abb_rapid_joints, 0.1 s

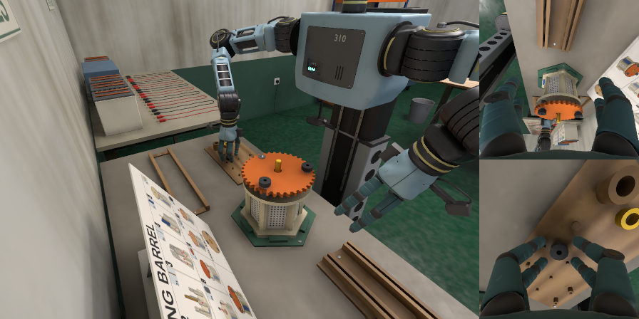R joints 77 63 -117 125 -119 63 29, 328 -227 30, 1 0 -100, -75 -66 -1, 38, tips 19 -27 131, 19 27 131, -19 27 131, -19 -27 131. L joints 84 109 -91 130 -71 71 27, 319 330 215, 7 -42 -91, 98 17 0, 112, tips 19 66 131, 19 -66 131, -19 -66 131, -19 66 131. Torso joints 736. Base. Camera 704 511 538, -42 -73 -54, -86 50 -1
T_ROB_R: MoveAbsJ [77.4,63.0,-116.9,124.6,-119.2,62.9,28.7], vmax, fine, tool0;
T_ROB_R: g_MoveTo 38.4;
T_ROB_R: Set_thumb [18.8,-27.2,131.3];
T_ROB_R: Set_index [18.6,27.4,131.2];
T_ROB_R: Set_middle [-18.6,26.6,131.0];
T_ROB_R: Set_ring [-18.6,-26.8,131.0];
T_ROB_L: MoveAbsJ [84.4,108.8,-91.2,130.0,-70.5,71.5,26.5], vmax, fine, tool0;
T_ROB_L: g_MoveTo 111.7;
T_ROB_L: Set_thumb [18.7,66.3,131.1];
T_ROB_L: Set_index [18.6,-66.1,130.9];
T_ROB_L: Set_middle [-18.6,-66.2,131.3];
T_ROB_L: Set_ring [-18.6,66.4,131.0];
Set_torso [735.9];
Set_base [0.0,0.0,0.0];

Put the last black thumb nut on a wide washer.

T_ROB_R: MoveAbsJ [76.7,62.6,-117.1,124.2,-119.9,62.4,29.1], vmax, fine, tool0;
T_ROB_R: g_MoveTo 38.3;
T_ROB_R: Set_thumb [18.2,-27.9,131.3];
T_ROB_R: Set_middle [-18.6,26.9,131.1];
T_ROB_R: Set_ring [-18.6,-27.5,130.9];
T_ROB_L: Set_thumb [18.7,65.7,131.0];
T_ROB_L: Set_index [18.6,-66.2,130.9];
T_ROB_L: Set_middle [-18.6,-66.3,131.5];
T_ROB_L: Set_ring [-18.6,66.3,131.1];
Set_base [0.0,-0.1,0.0];
